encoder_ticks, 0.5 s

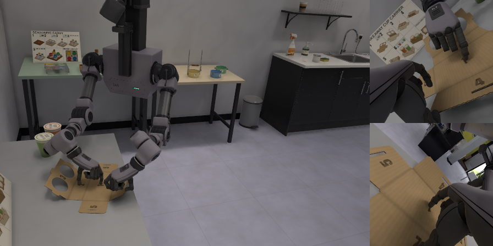R joints 46 -12 48 -148 89 77, 596 64 17, 22 10 -97, -31 95 3, 51, tips 15 0 124, 24 90 126, 5 44 74, -11 40 66, -27 37 60. L joints 38 7 80 41 -91 -53, 640 218 42, 11 -6 -99, -50 86 -10, 29, tips 15 -15 109, 23 -74 109, 5 -43 74, -11 -40 66, -27 -38 59. Torso joints 362. Base. Camera 1596 683 855, -89 -20 -42, -25 96 9
2570,1906,2591,362,3056,2924,51,15,0,124,24,90,126,5,44,74,-11,40,66,-27,37,60,2485,2125,2958,2514,1012,1447,29,15,-15,109,23,-74,109,5,-43,74,-11,-40,66,-27,-38,59,362,0,0,2048

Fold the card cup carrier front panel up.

2559,1910,2580,359,3045,2913,36,16,7,125,24,83,126,5,44,73,-11,40,65,-27,37,58,2510,2075,2962,2469,995,1474,9,18,-24,106,24,-74,110,5,-43,74,-12,-40,66,-27,-38,59,361,0,0,2048
